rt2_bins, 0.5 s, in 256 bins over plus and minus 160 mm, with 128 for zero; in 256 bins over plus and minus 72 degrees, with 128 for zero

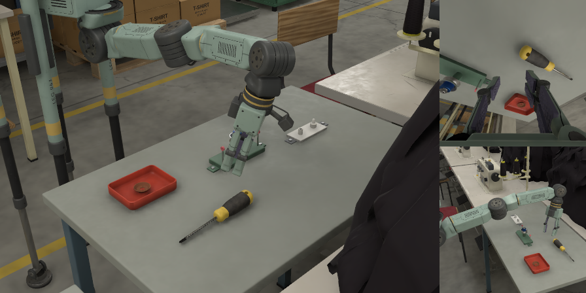R 796 -313 94, -29 -6 -96, 18 -98 0, 49. Base. Camera 1233 -1251 725, -39 77 -50, 90 44 -2

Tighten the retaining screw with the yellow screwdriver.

0 142 98 124 126 135 216 142 128 128 128
